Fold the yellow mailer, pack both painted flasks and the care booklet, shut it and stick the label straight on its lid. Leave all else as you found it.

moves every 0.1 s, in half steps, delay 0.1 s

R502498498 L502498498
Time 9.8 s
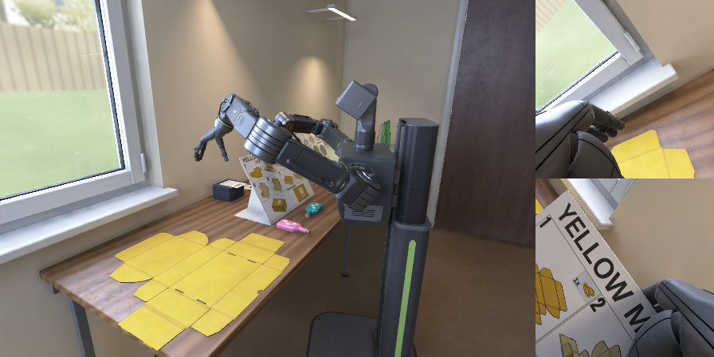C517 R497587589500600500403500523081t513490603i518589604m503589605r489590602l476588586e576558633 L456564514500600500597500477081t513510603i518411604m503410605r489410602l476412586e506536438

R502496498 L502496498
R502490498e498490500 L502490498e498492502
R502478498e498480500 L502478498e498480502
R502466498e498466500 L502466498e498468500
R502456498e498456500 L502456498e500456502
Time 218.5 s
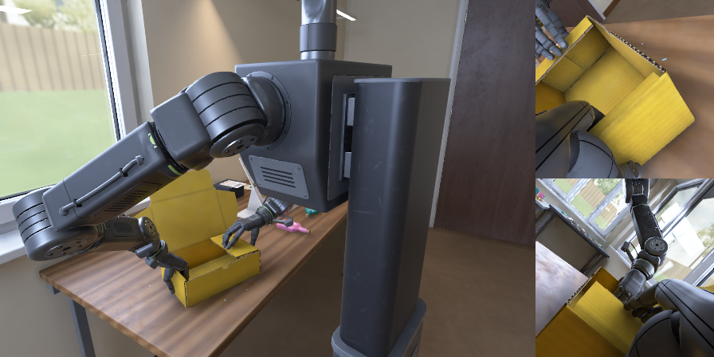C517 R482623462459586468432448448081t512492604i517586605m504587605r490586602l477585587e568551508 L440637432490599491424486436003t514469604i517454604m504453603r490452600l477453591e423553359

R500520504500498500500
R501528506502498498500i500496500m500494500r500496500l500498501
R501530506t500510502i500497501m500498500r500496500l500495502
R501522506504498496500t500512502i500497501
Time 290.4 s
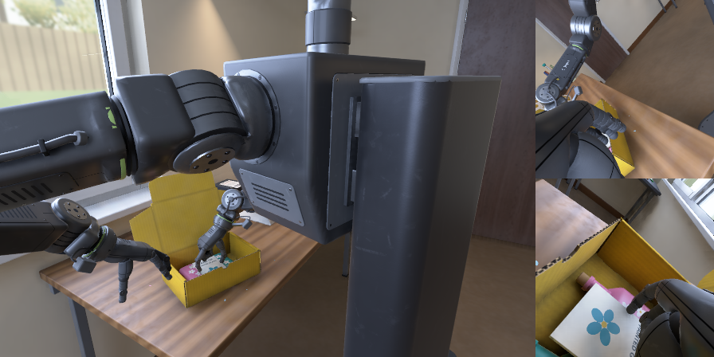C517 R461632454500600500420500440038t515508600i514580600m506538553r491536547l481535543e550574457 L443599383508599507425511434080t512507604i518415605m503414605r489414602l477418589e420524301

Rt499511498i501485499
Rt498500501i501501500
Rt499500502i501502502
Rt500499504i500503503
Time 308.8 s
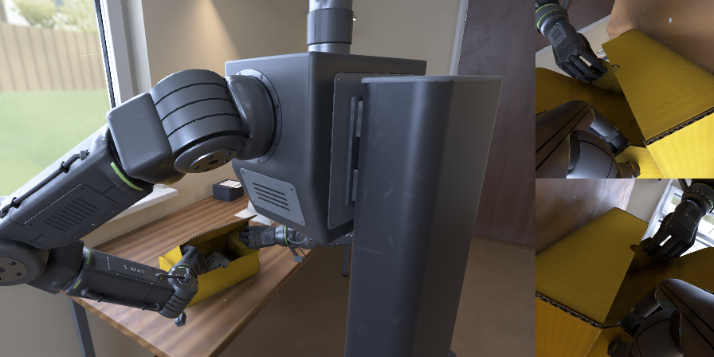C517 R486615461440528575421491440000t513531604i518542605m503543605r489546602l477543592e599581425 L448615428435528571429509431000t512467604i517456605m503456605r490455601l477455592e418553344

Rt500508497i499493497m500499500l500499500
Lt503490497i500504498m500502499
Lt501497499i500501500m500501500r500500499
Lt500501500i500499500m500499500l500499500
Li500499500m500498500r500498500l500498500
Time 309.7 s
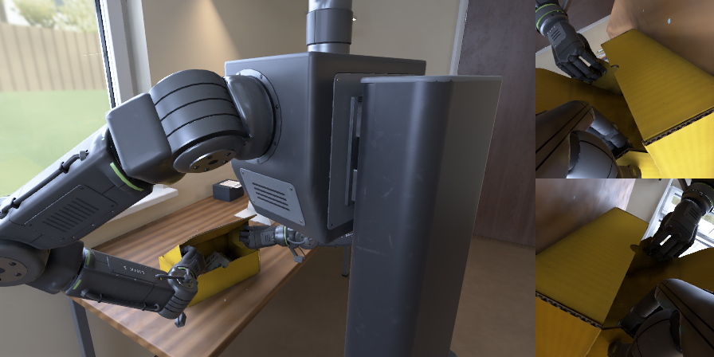C517 R486615461440528575421492440000t512530604i517541605m503543605r489546602l477542592e599581425 L447615428435528570429509431007t511472604i517454605m503452605r490452601l477453592e419553344

Lt502519499i500483500m500487500r500485501l500483500
Lt501519500i501481500m500486500r500483501l499483500
Lt500517501i501481501m500484501r500481500l500483499
Lt500516501i501482500m501481501r500482500l500484497
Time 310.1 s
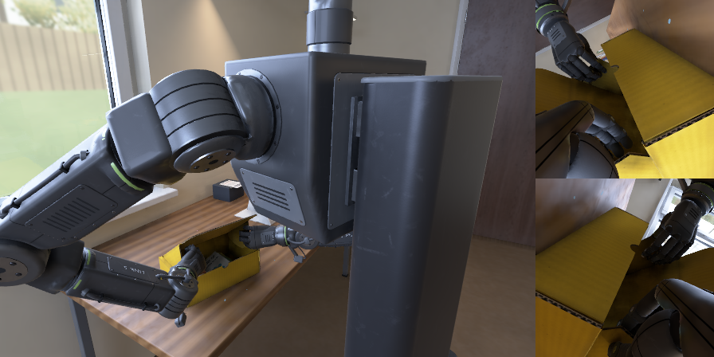C517 R486615461440528575421492440000t512530604i517541605m503543605r489546602l477542592e599581425 L448616428435528570429509431044t513491604i517433605m503436605r489434602l476433592e419553344

Rt501510496l500499499 Lt500514500i500487500m501481500r500486499l501486496
Rt501512496i500492497 Lt500508500i500492500r500490500
Rt501513495r500499500 Li500495500r500494500l500495498
Ll500497499
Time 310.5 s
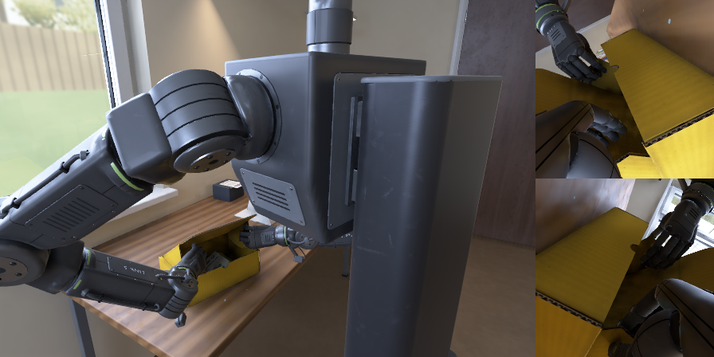C517 R486615461440528575421492440000t512530604i518541605m503543605r489546602l476542592e599581425 L448615428435528570429509431079t513507604i518416606m504416605r489416602l477417588e419553344

R500500498t501514495i498491496m500498499 L505498495
Ri498491496l501499500 L518492480
L532486464
Rt501511496i500492497m500499500 L536480450498500500500
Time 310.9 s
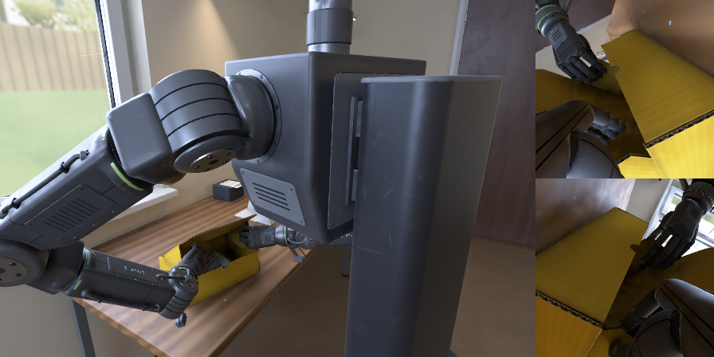C517 R486615461440528575421492440000t512530604i517541605m503542605r489545602l476542592e599581425 L449615426435528570429509431079t513507604i518415605m504415605r489414602l477416588e419553342

Rt502513496r500499500 L527478443494502497500
Rt501509497i500493497 L492474431485502494500e485460424
L457472422473504489500e480430397
Ri500494498 L433470416466504484500e485410373
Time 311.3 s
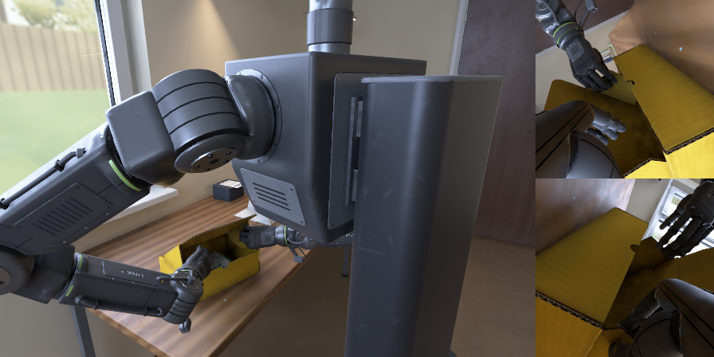C517 R486615461440528575421491440000t512530604i517540605m503542605r489544602l477542592e599581425 L451611416436534569428506431079t513507604i518415605m504415605r489414602l477416588e417548331

Rt502512496 L430464423464502480500
Ri500496499m501498499 L445454451467498476500
Rt502513496i500495498 L466444484469494472500
Rt502514495i499494497m501497498 L481438508469490468500
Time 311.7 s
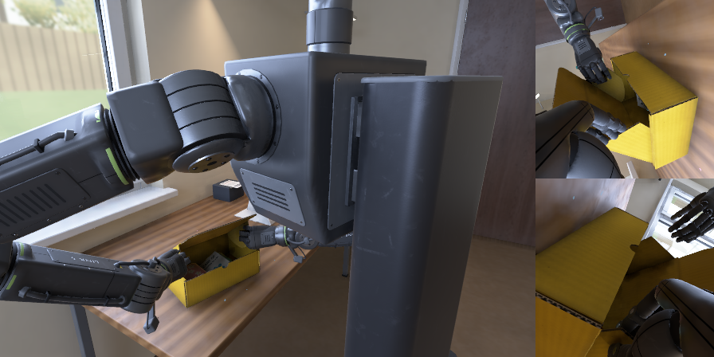C517 R486615461440528575421492440000t512529604i518540605m503542605r489544602l477542592e599581425 L442607405441551562428501431079t513507604i518415605m504415605r489414602l477416588e415536317

Rt502515495i499493497m500497498r500499500 L488434515470488466500
L490434517470486464500
L490434515470486464500
Rm500498499 L488436515470486464500e489442509
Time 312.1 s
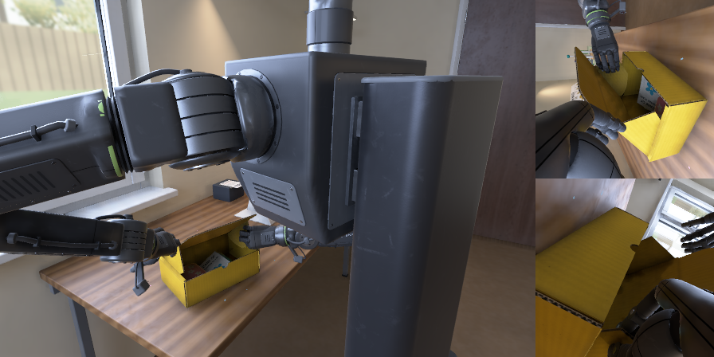C517 R486615461440528575421492440000t512529604i518540605m504541604r489543602l477542592e599581425 L438596407450574545433501425080t513507604i518415605m504415605r489414602l477416588e413522315

L494438519470488466500e488448519
L512448532472490467500e485464543
L537462549473492469500
L563480568477496471500
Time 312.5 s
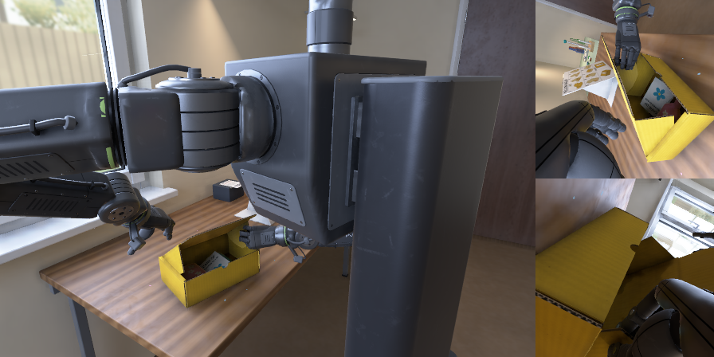C517 R486615461440528575421492440000t512529604i518540605m503541605r489543602l477542592e599581425 L438587410463588529439500421080t513507604i518415605m504415605r489414602l477416588e411515321

L580492578481498474500
L587502568486500480500
L584506554490502485500
L579512533
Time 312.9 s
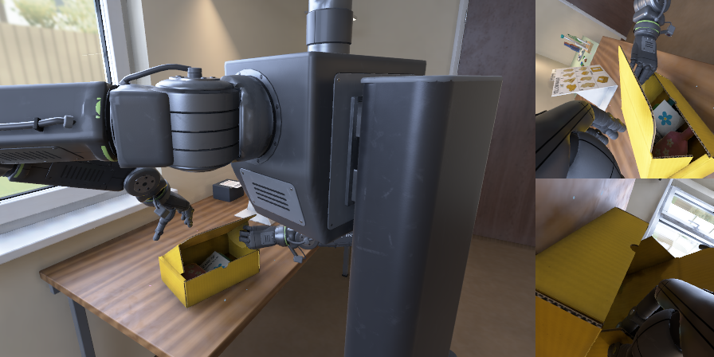C517 R486615461440528575421492440000t512529604i518539605m503541605r489543602l477542592e599581425 L451586422476595518439499420080t513507604i518415605m504415605r489414602l477416588e408515341

L574514523498504496500
Rt503515495i499495498r500499500 L571516516
L565514514502504500500
L545510507
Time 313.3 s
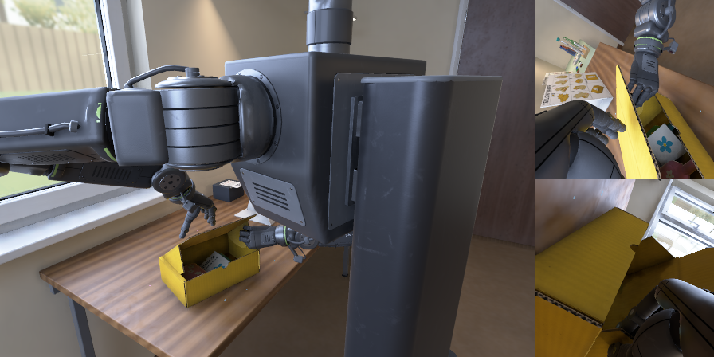C517 R486615461440528575421492440000t512529604i518540605m503541605r489543602l477542592e599581425 L463589426478596517438500421080t512507604i518415605m504415605r489414602l477416588e409521352

Rt503513495m500499499
Rt503511497i500496499m500499500
Lt502498501
Lt503498501
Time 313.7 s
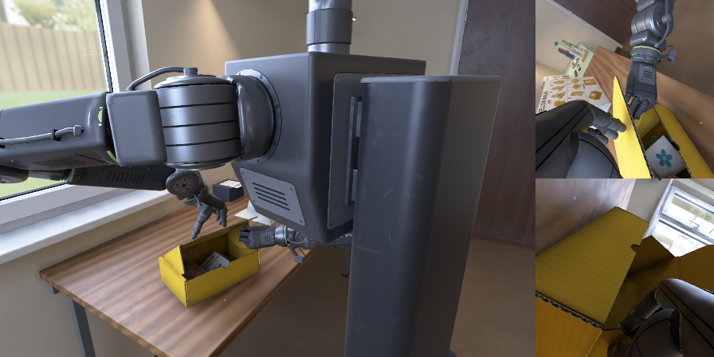C517 R486616461440528575421492440000t513530604i518541605m503542605r489543602l477542592e599581425 L468589427478596517437500422081t511508604i518415605m504415605r489414602l477416588e410523354

Rt502510497m500498499
hold
Rt501507498i499496498 Lt503498501
Rt500502500i500499500m500499500 Lt504498501
Rt500499500i500501500m500501500r500501500l500501500
Rt500499500m500502500r500502500l500502500
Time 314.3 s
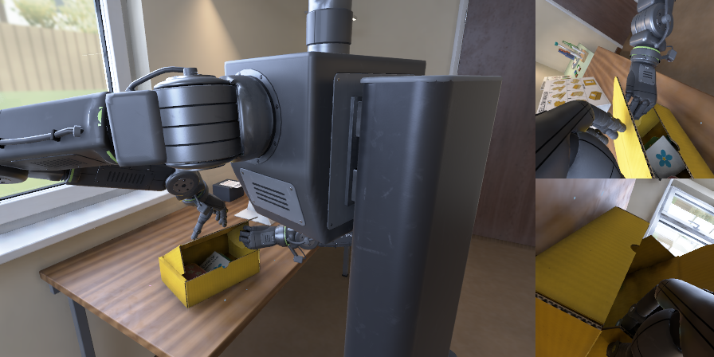C517 R486615461440528575421492440001t513529605i518542605m503542605r489543602l477542592e599581425 L468590427478596517437500422080t512507604i518415605m504415605r489414602l477416588e410523354

Rt500499499i500502500m500503500r500503500 Lt503498501
Rt500499499i500503500m500503500r500503500l500503500
Rt500495499i500509500m500508500r500508500l500506500
Rt500489500i500515501m500512500r500510500l499513500
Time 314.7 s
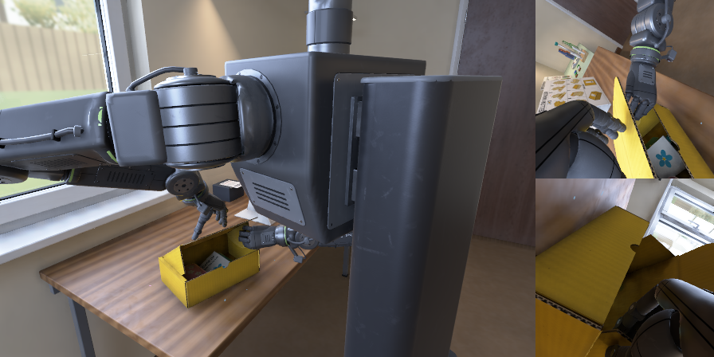C517 R486615461440528575421492440007t513525604i518544605m503545605r489546602l478545592e599581425 L468590427478596517437500422079t513507604i518415605m504415605r489414602l477416588e410523354

Rt500483499i500518500m500515500r500513500l498518500
Rt500482500i500519500m500516500r500515501l498520500 Lt501499500
Rt500483500i500518500m500518500r500518501l499518500
Rt499484500i500518500m500520500r500520500l500517498
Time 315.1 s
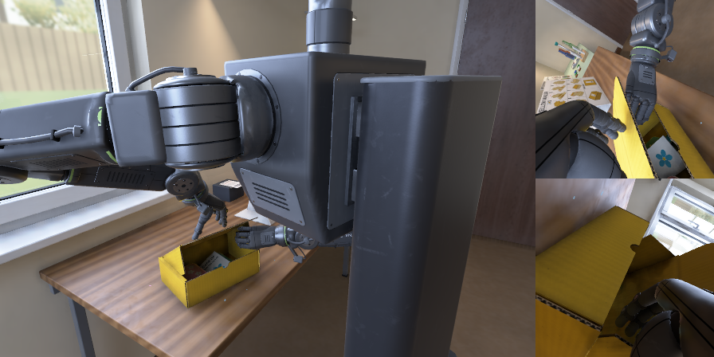C517 R486615461440528575421492440045t513507604i518565606m503564605r489563602l476566592e599581425 L467590427478596517437500422079t514506604i518415605m504415605r489414602l477416588e410523354

Rt500485499i499515500m500519500r500518499l501515496
Rt500491500r500513499l501511496 Lt501500500
Rt500498500i500506500r500508500 Lt502500500
Lt501500500
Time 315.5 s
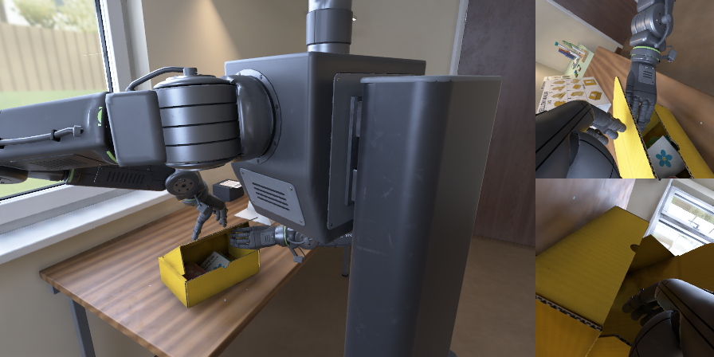C517 R486615461440528575421492440081t513491604i517583606m503585605r489584602l476584588e599581425 L468590427478596517437500422079t513506604i518415605m504415605r489414602l477416588e410523354

R505498495
R516492480
R532484464
R543480457498498500500 Lt500500501
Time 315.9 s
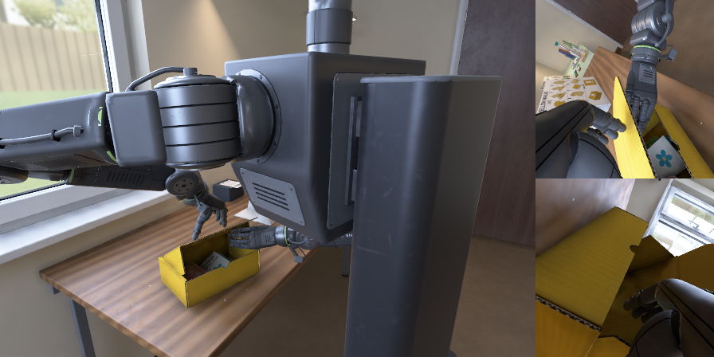C517 R487615460440528575421492440080t513493604i518585605m503585605r489586602l476585587e600581424 L467590427478596517437500422080t513507604i518415605m504415605r489414602l477416588e410523354

R552480466496498496500
R563482499487494486500
R575484533481488476500e565430580
R582484558473484469500
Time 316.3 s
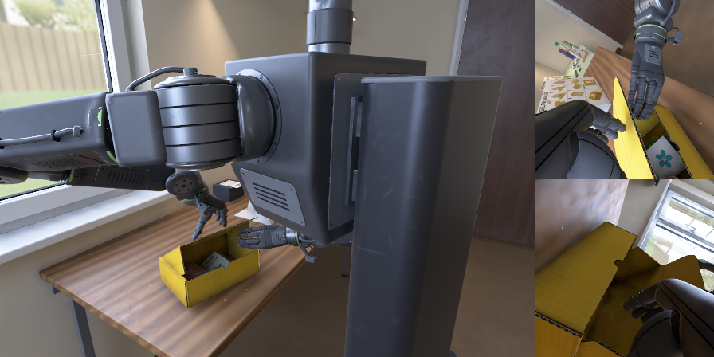C517 R497612456440534572422492438080t513493604i518585605m503585605r489586602l476585587e611573425 L468590427478596517437500422079t513506604i518415605m504415605r489414602l477416588e410523354

R577484563471484468500
R552484558467488468500
R522486551465492470500
R497486544463496470500
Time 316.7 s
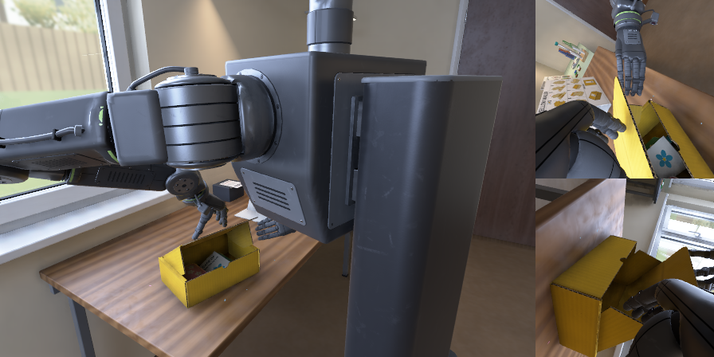C517 R508610465442556559426495433080t513493604i518585605m503585605r489586602l476585587e617557447 L468590427478596517437500422080t513507604i518415605m504415605r489414602l477416588e410523354

R481486538463498470500
R474486535463500472500e454486565
R472486535463500472500 Lt500501499
R470486535461500471500 Lt500503498
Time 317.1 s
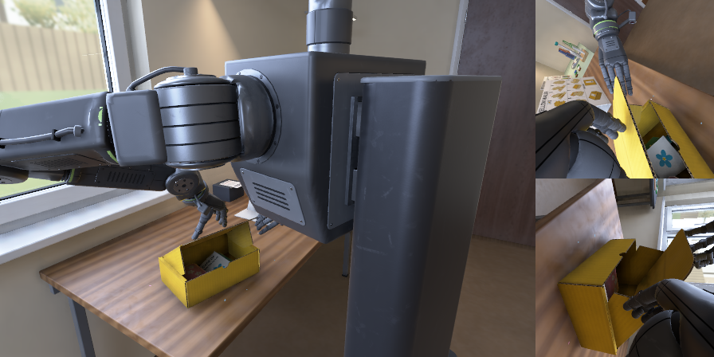C517 R505609472453576544426493433080t513493604i518585605m503585605r489586602l476585587e610553458 L468590427478596517437500422080t513507604i518415605m504415605r489414602l477416588e410523354

R468486535461500471500 Lt500504498
R462486534465504472500
R451484537469508468500 Lt500500501
R441484541476512467500e399520541 Lt500498502
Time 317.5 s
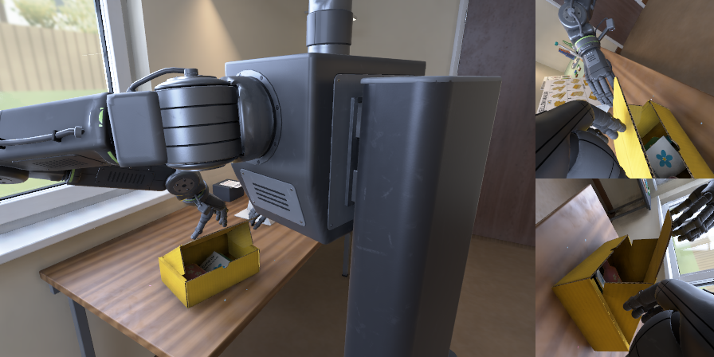C517 R500608477468591526424491436080t513493604i518585605m503585605r489586602l476585587e599557464 L468590427478596517437500422081t512510602i518415605m504415605r489414602l477416588e410523354

R430482546480518463500e384512545 Lt500497502
R424482550482520462500 Lt501497501
R422482545484522462500
R420486529492524463500
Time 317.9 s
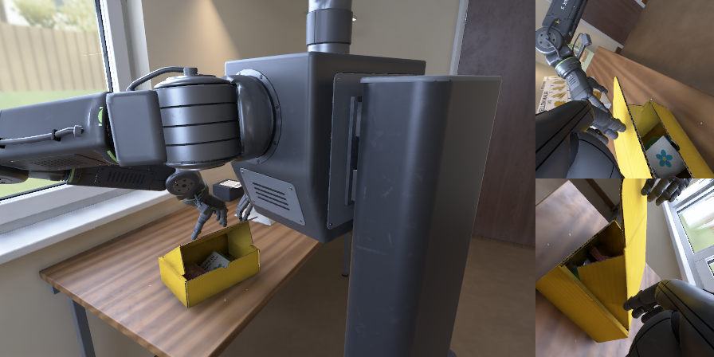C517 R489606485490598516417501444080t513493604i518585605m503585605r489586602l476585587e579559471 L468590427478596517437500422081t512508604i518415605m504415605r489414602l477416588e410523354

R420492511498528462500 Lt501498501
R418498496506530462500e379480516
R419502489508530463500e379466516 L505506495502500500500t502498501
R417504486510530465500e376454514 L514532484507500509500
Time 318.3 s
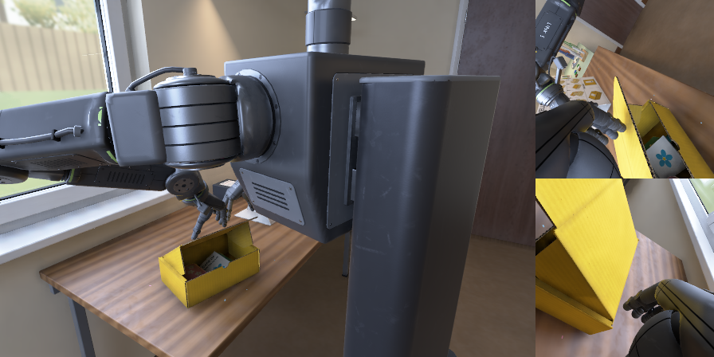C517 R477605488514598513412519457080t513493604i518585605m503585605r489586602l476585587e559556475 L468590427478596517437500422080t512507604i518415605m504415605r489414602l477416588e410523354

R419508485510528465500e373450503 L526560471514500518500
R430514476508528465500e376454492 L533580462519500524500
R441520467508528465500e382460478 L535586462525498529500e529606489
R452524460506528464500e385466466 L532588465527498531500
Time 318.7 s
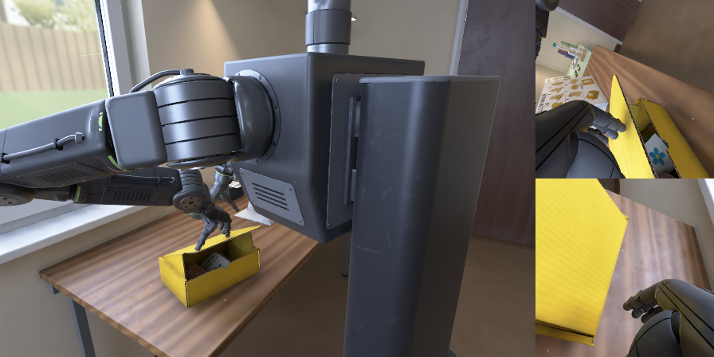C517 R466607485534593513412537471080t513493604i518585605m503585605r489586602l476585587e543550475 L470597424471593523437499422079t513506605i518415605m504415605r489414602l477416588e411532353

R459528457506528464500e387472453 L530586471527500531500
R465528458506524466500e394476445 L525582477527500531500
R473528459505522472500e406484443 L518576482525500531500t501500500
R482528462504516480500e431488452 L514568487526500533500t500501500
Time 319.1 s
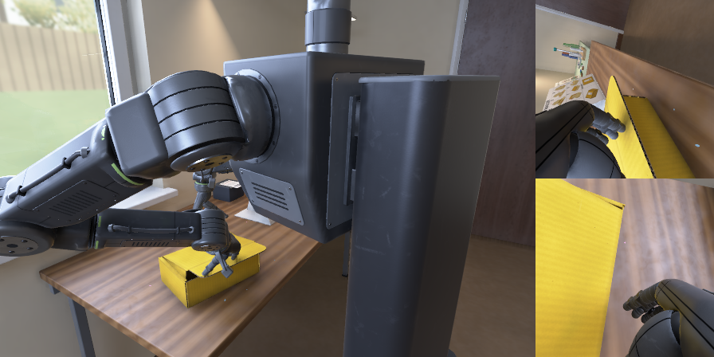C517 R458612478557581508419558488080t513493604i518585605m503585605r489586602l476585587e521544466 L474613419453580537438500422079t513506605i517414605m504415605r489414602l477416588e419553351

R494526465504512486500e456494465 L509558493528502535500
Re478498481 L504550500526502533500t499501500e542560487
R503508488 L500542504523502529500i502501500e539552480
L497530506514500520500e528536483
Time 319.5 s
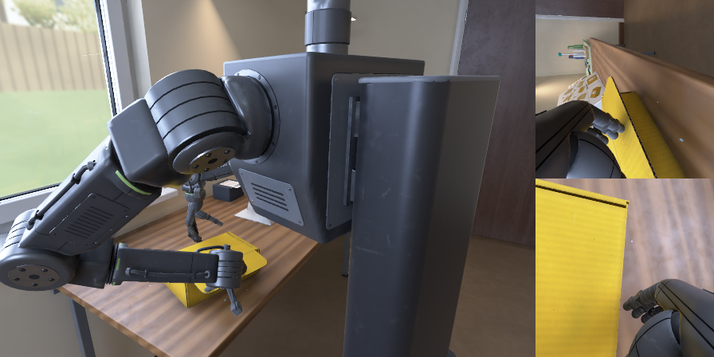C517 R456616473564576505424565494080t513493604i518585605m503585605r489586602l476585587e515544462 L475622418440564549438501422080t513507605i515414605m504415605r489414602l477416588e426563349

hold
hold
L498506502i504501500
hold
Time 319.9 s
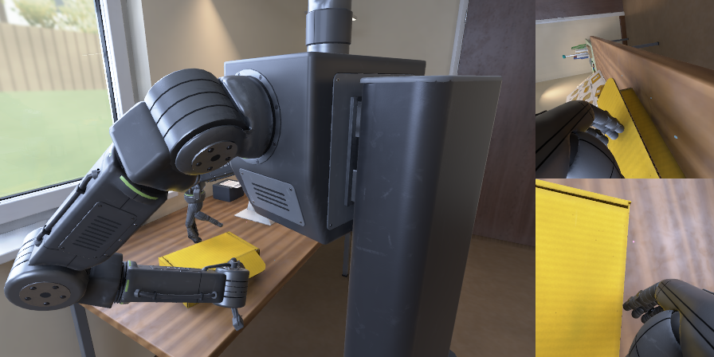C517 R456616472564576505424565494080t513493604i518585605m503585605r489586602l476585587e515544462 L475624419437558552438502422080t513507604i515414605m504415605r489414602l477416588e428565347

Li505501501
Li505502501
hold
R504498502 Li506502501
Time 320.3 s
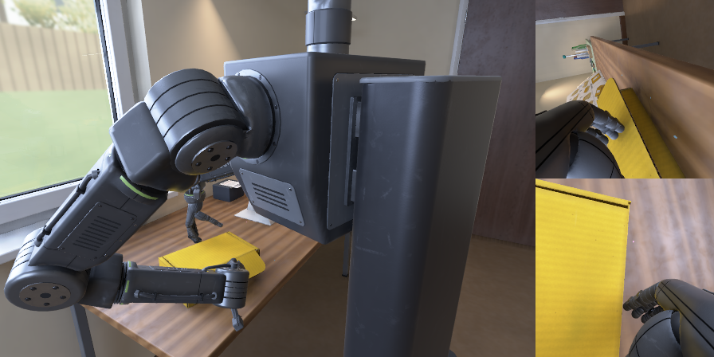C517 R456616472564576505424564494080t513493604i518585605m503585605r489586602l476585587e515544462 L475624419437557552438502422080t513507604i516414605m504415605r489414602l477416588e428565347

hold
hold
Li505503501
hold
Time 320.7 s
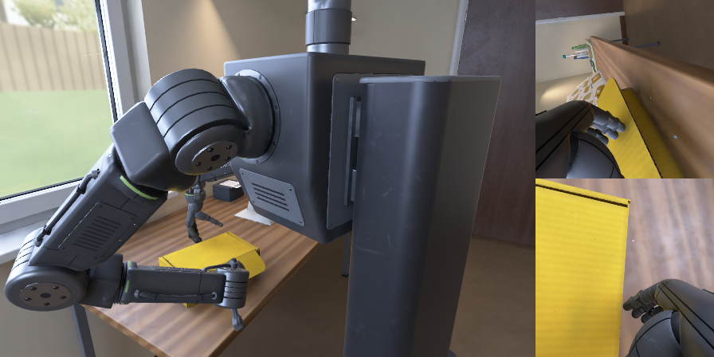C517 R457616473564576505424564494080t513493604i518585605m503585605r489586602l476585587e515543462 L475624419437557552438502422080t513507604i518414605m504415605r489414602l477416588e428565347

hold
R504500496 L504514498506498515500e521522492
R507500495 L511526495515498526500e542544483
R509500493 L513538491522498535500e557556474
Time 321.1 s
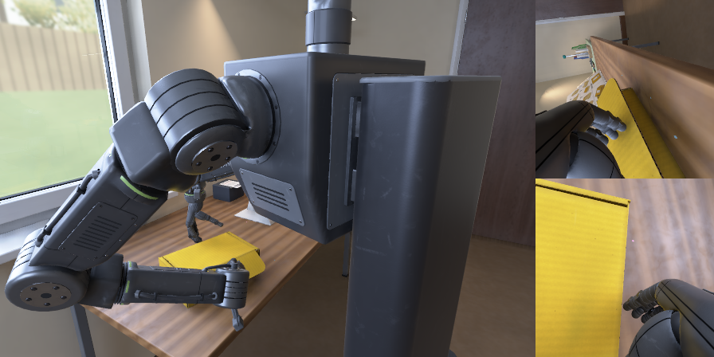C517 R457616473564576505424564494080t513493604i518585605m503585605r489586602l476585587e516544462 L475625419435554553438501422080t513507604i519414605m504415605r489414602l477416588e431568346

L511540491524498537500e560554473
L509538491522500533500i502502501e558548472
L507534489519500528500e551540474
Re496494500 L505524491512500519500e536526482
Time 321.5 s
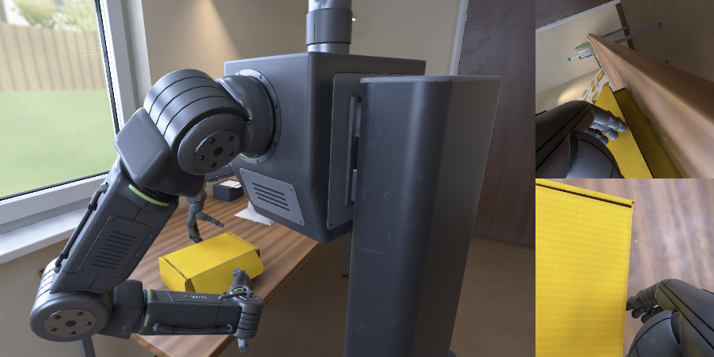C517 R457616472564577506424564494080t513493604i518586605m503585605r489586602l476585587e517544463 L477629418427535558438501421079t513507604i519415606m504415605r489414602l477416588e438575343

L502512496
R502498500 Li498499499
Li497498499
Li497498499
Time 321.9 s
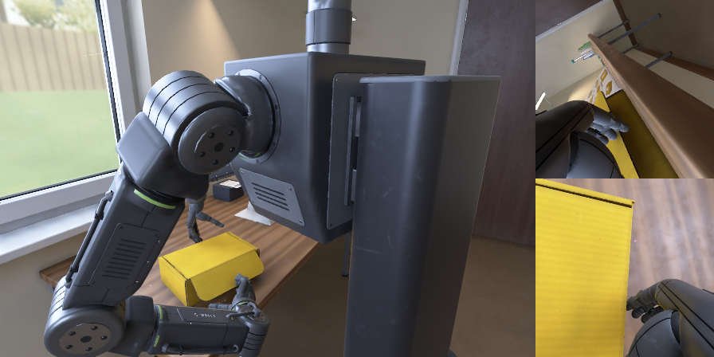C517 R457616472564576506424564494080t513493604i518586605m503585605r489586602l476585587e516543463 L477632417424526560438501422079t513507604i520417606m502415605r489414602l477416588e443578340

hold
L496498504m503500500
L493492509500500504500e498498496
Ri500499500 L488484513502500504500e497498492
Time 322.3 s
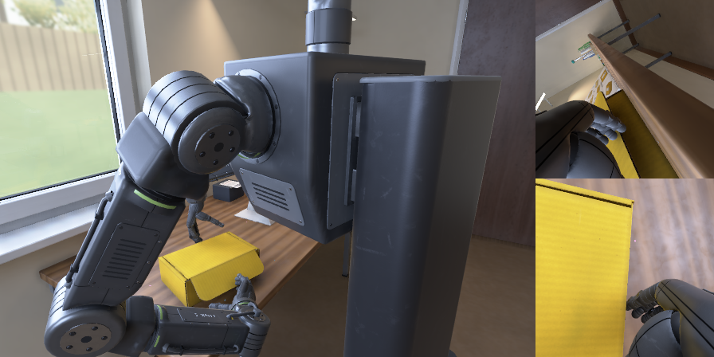C517 R457616472564576505424564494080t513493604i518586605m503585605r489586602l476585587e516543463 L477632417424526560438501422079t513507604i518415605m503415605r489414602l477416588e443578340

L486476516502500504500m502499501e495496489
Ri501498500 L484470516504498504500e491494491
L484464518504498504500i498500500
R504500496498498500500i503495501 L482460520504498504500i497500500m500499500
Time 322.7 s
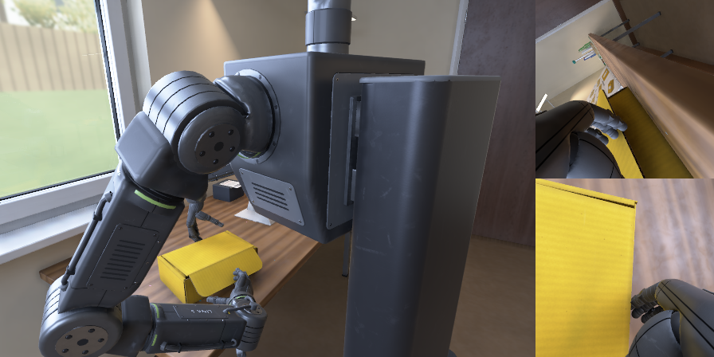C517 R457616473564577505423564495081t513493604i514590603m503585605r489586602l476585587e516543463 L475627419424523561437500422080t513507604i520414605m504414605r489414602l477416588e441577338

Ri503494502 L481456522504498504500i496500500
Ri503492503 L479454524
Ri504491503 L477454524i496500500
Ri506491503 L477456525i496500500m501499501
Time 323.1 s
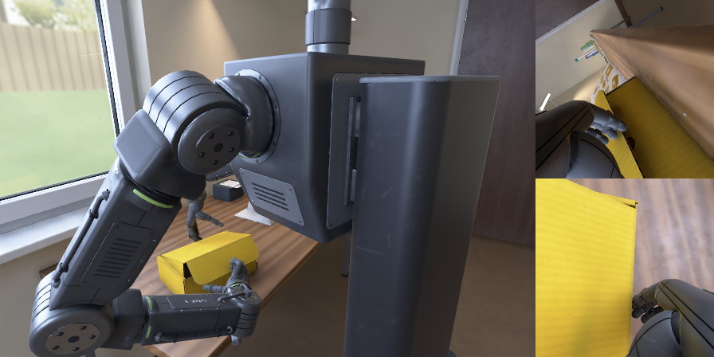C517 R457616473564577505423564494081t512493604i514590603m503585605r489586602l476585587e516543463 L473621422424521561437500422080t513507604i519414605m503414605r489414602l477416588e439576338

Ri506490503 L477462525i495500500
Ri505490503 L477472527
Ri505490503 L475482525m502500501
L479488522i496501500
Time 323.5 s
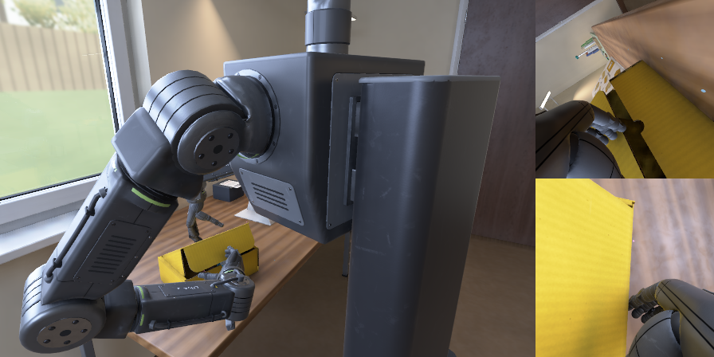C517 R457616473564577505423564494080t512493604i517585605m503585605r489586602l476585587e516543463 L469615426424521561438500422080t513507604i516414605m503414606r489414602l477416588e436573338

hold
Li501500500
Ri502495501 L498498504
Ri501496501 Li502500500
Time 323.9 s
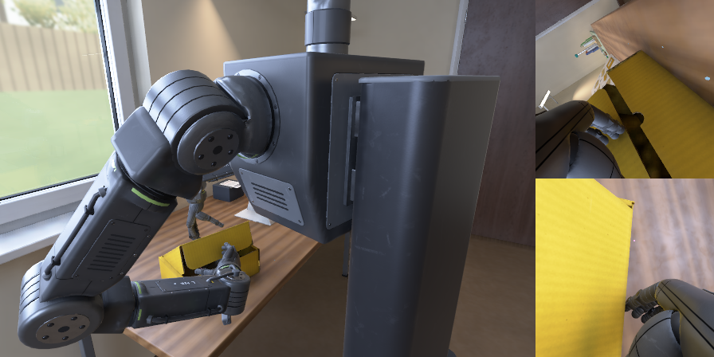C517 R457616473564577505424564494079t512493604i519583606m503585605r489586602l476585587e516543463 L468615428424521561438500422079t513507604i515415605m505415606r489414602l477416588e435573339

Li502499500
Ri501497501 L498498502498498500500m499499500
Ri501497501 L498500502491500489500
Ri500498501 L498502502482500478500
L496504502475502469500m499499499e473476505
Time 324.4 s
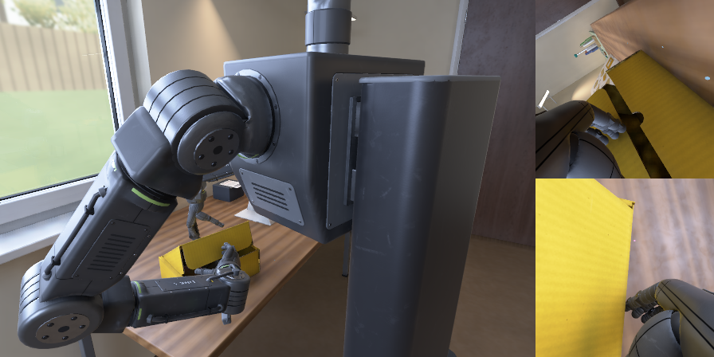C517 R457616472564577505424564494079t512493604i519584606m503585605r489586602l476585587e516543463 L468615428424525560438500422080t513507604i517415605m504415606r489414602l477416588e434572339

R503500494i500499500 L496504502474502467500
R505502491497498506500e518528500 L496504502472502467500
R508502497498500514500i501500500e540550505 L500504500472500465500
R512502501498500520500e555560508 L502504498470500464500
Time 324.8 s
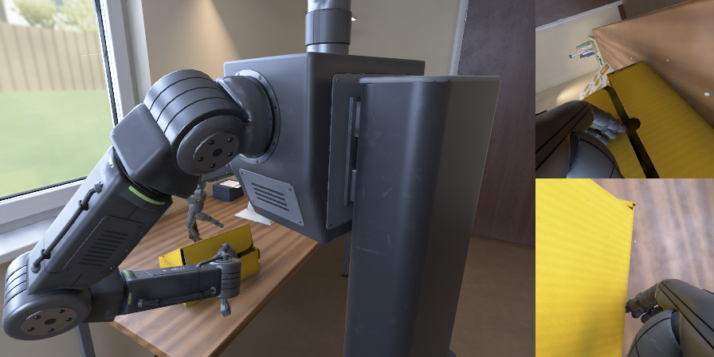C517 R457616472563578505423563493078t512493604i516582606m503585605r489586602l476585587e519546464 L467617428432547556436500423080t513507604i518414605m503414605r489414602l477416588e430567339

R514502504499502522500i503502499e555552510 L504504498470500464500
R512504503497502522500i503502499e551544508 L504506498470498464500m500501501
R510504501497502522500i503502499e550538506 L502506498470498464500
R510506501497500522500i502503499e548534506 L502504496470498464500m500501500
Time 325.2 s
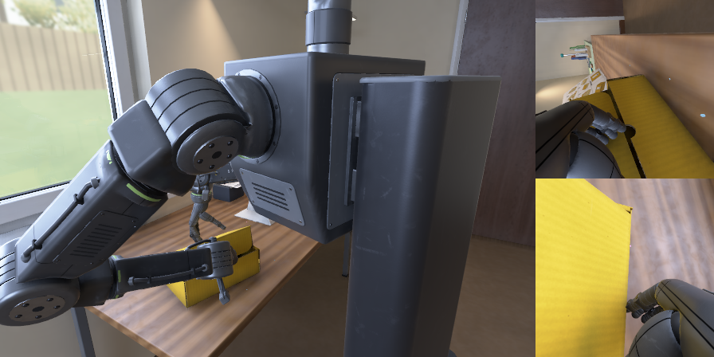C517 R458617472553585504415553494079t512493604i518583606m503585605r489586602l476585587e528554465 L469618427444568547436500423080t513507604i518414605m503414605r490414602l477416588e426563341

R510506501499500522500i502503498e546530505 L502504496470500464500
R510506501499500522500i502503498e544528503 L504504496470500464500
R510506501497500522500i501504497 L504502496472498467500
R510506501497500522500i501505497 L502500498481498476500r498501500
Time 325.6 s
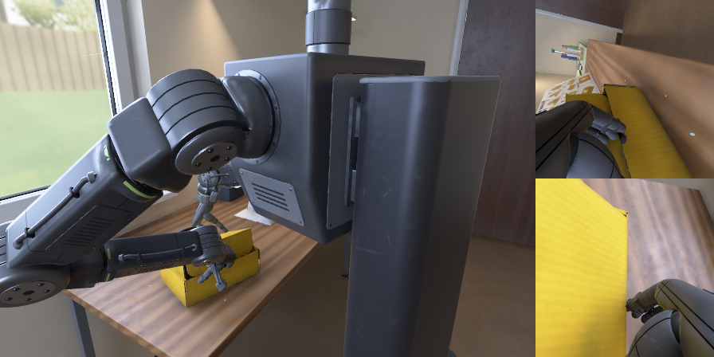C517 R459618473543590504410543494079t512493604i519583606m503585605r489586602l476585587e534558466 L470620425457583536436500423080t513507604i518414605m503415605r490414602l477416588e423559343

R508504501497500522500i501505497
Ri499502500
Rt501502501i498499502
R506506501i498497502
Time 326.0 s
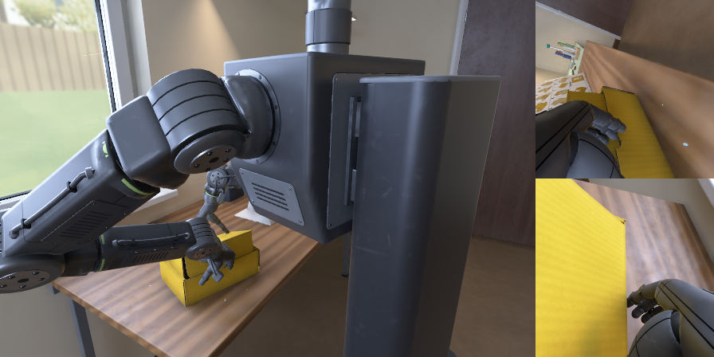C517 R459619473532595502406532493081t512491604i519589604m503585605r489586602l476585587e540561467 L470620425466590528437500423080t513507604i518414605m503415605r490415602l477416588e421556344

hold
Rt502503501 Lr499499500l498498499
Ri500499500
Rt502504501 L504490496495500493500
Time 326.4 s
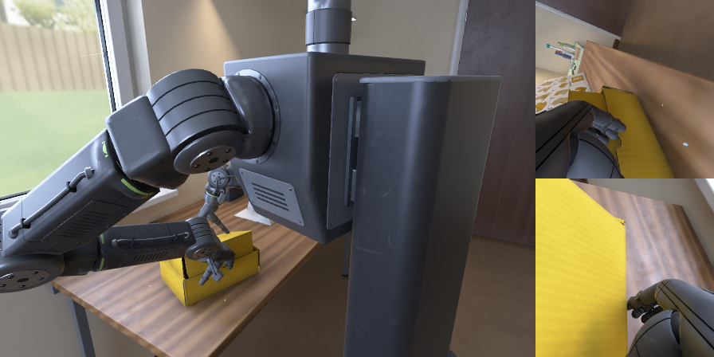C517 R459619473532595502406532493081t512491604i517586605m503585605r489586602l476585587e540561467 L470620425466590528437500423080t513507604i518414605m503415605r489415602l478416588e421556345

L510474487486502484500
Rt503504501 L510452485477504473500
L503428490473502469500r501500500
Rt502505502 L491418509472502467500l500499500
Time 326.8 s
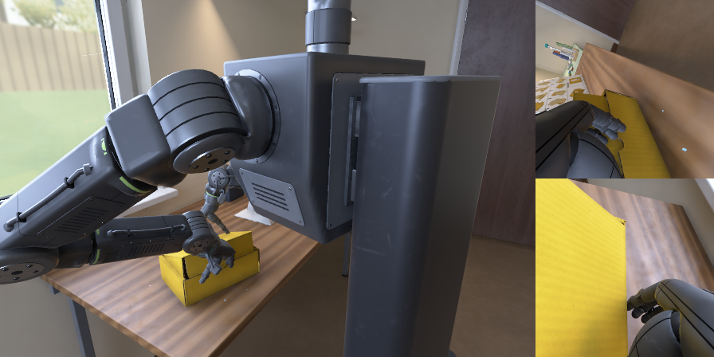C517 R459619473532595502406532493081t512491604i517586605m503585605r489586602l476585587e541561467 L471617423473593523436500423080t513507604i518414605m503415605r489414602l476415587e418552345

L477422527472500467500
L467444542473500469500l501500500
Rt503506502 L460472552477500471500
L464506546482500478500
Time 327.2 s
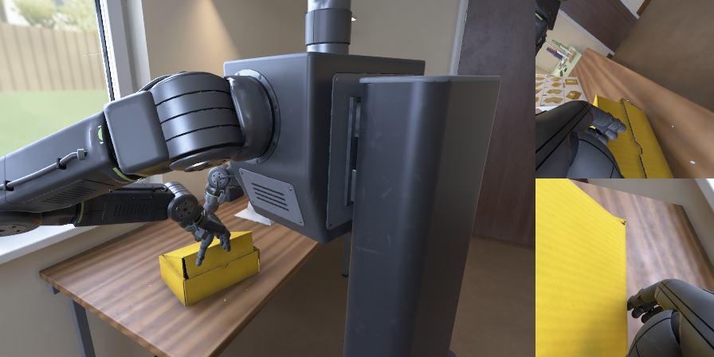C517 R459619473532595502406532493081t512492604i517586605m503585605r489586602l476585587e541561467 L468605427493600506435500424080t513507604i518414605m503415605r490414602l476414587e412535353

L476538531e506494539
L488558517496498496500e511516527
Ri502498501 L493566509m496496501
R503504494500500502500i503496502 L495560505m494495501
